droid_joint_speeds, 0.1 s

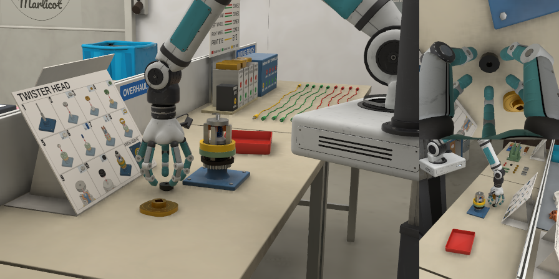R joints -19 42 103 0 35 -115, 564 172 37, 0 0 -100, -69 72 0, 62, tips 0 -42 147, 38 -13 147, 22 31 147, -22 30 146, -36 -11 147. Torso joints 745. Camera -504 1169 490, 66 -71 -24, -73 -68 1

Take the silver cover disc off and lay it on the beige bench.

[0.03, -0.46, 0.10, 0.00, 0.36, 0.38, 0.56, 0.000, 0.011, 0.002, 0.000, 0.000, 0.000, 0.000, 0.000, 0.000, 0.000, 0.000, 0.000, 0.000, 0.000, 0.000, 0.000]
